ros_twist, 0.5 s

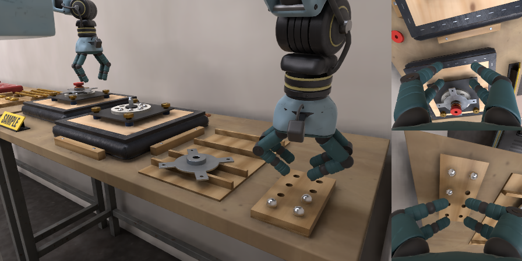R 234 -554 52, 14 4 -99, -18 98 1, 24, tips 18 -20 109, 19 20 109, -19 19 109, -19 -19 109. L 402 224 151, 0 0 -100, -98 21 0, 49, tips 18 33 131, 19 -33 131, -19 -33 131, -19 33 131. Base. Camera -182 -669 255, 76 58 -30, 60 -80 -3

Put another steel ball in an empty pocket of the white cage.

right_twist: {linear: {x: 0.018, y: -0.012, z: -0.041}, angular: {x: 0.00, y: 0.00, z: 0.00}}
right_gripper: {position: 0.024}
right_thumb: {thumb_x: 0.000, thumb_y: 0.000, thumb_z: 0.000}
right_index: {index_x: 0.000, index_y: 0.000, index_z: 0.000}
right_middle: {middle_x: 0.000, middle_y: 0.000, middle_z: 0.000}
right_ring: {ring_x: 0.000, ring_y: 0.000, ring_z: 0.000}
left_twist: {linear: {x: 0.000, y: -0.001, z: 0.000}, angular: {x: 0.00, y: 0.00, z: 0.00}}
left_gripper: {position: 0.049}
left_thumb: {thumb_x: 0.000, thumb_y: 0.000, thumb_z: 0.000}
left_index: {index_x: 0.000, index_y: 0.000, index_z: 0.000}
left_middle: {middle_x: 0.000, middle_y: 0.000, middle_z: 0.000}
left_ring: {ring_x: 0.000, ring_y: 0.000, ring_z: 0.000}
cmd_vel: {linear: {x: 0.000, y: 0.000}, angular: {z: 0.000}}
